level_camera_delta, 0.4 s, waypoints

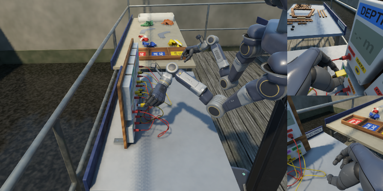R 275 566 1402, -57 79 -25, -43 -3 90, 15, tips 15 26 124, 15 68 125, 6 43 74, -10 41 66, -21 39 60. L -11 601 880, -66 75 -2, 1 4 100, 6, tips 20 -30 125, 16 -57 126, 6 -45 62, -10 -43 56, -22 -42 51. Base. Camera 809, -2 53 85, 100 3 0

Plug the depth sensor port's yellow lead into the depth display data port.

R500500500t500500500i500500500m500500500r500500499l500500500 L492501499497506500494t500487497i501511496m500500500r500501500l500500500
